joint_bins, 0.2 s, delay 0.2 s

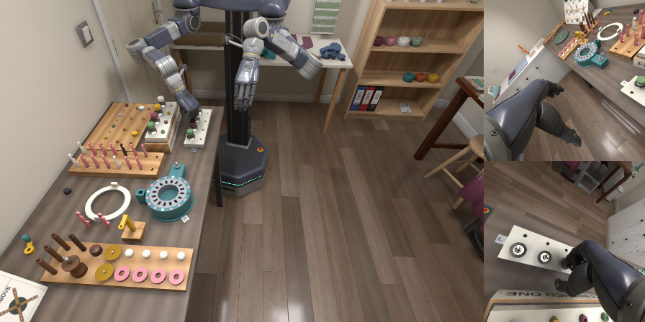R joints 24 77 -79 76 87 -81 -37, 510 -59 929, -2 -28 -96, 7 96 -28, 18, tips 15 22 124, 15 66 125, 6 43 74, -10 41 66, -21 39 60. L joints 41 82 -56 94 56 -97 38, 558 204 1098, 0 0 -100, -100 0 0, 96, tips 15 12 123, 21 -106 124, 4 -106 125, -13 -107 122, -28 -104 102. Torso joints 565. Base. Camera 1361 422 1629, -67 -18 -72, -27 96 1

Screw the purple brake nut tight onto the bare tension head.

130 117 139 114 139 135 96 57 128 128 128 127 129 128 128 128 128 128 128 128 128 128 128 128 128 128 127 128 128 128 255 128 128 128 128 128 128 128 128 128 128 128 128 128 128 128 128 128 128 128
